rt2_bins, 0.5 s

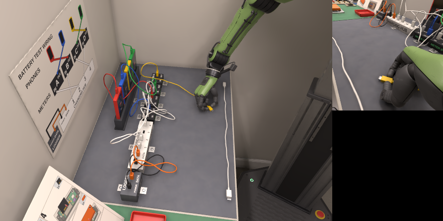R 79 -444 -4, 22 41 -88, 90 -44 2, 3, tips 18 32 106, 18 58 108, 7 44 75, -10 40 66. Base. Camera 838 -174 824, -58 -37 -73, -54 84 0

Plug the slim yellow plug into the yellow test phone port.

0 129 128 128 128 128 128 255 129 135 125 130 124 125 128 128 125 128 129 125 128 128 128
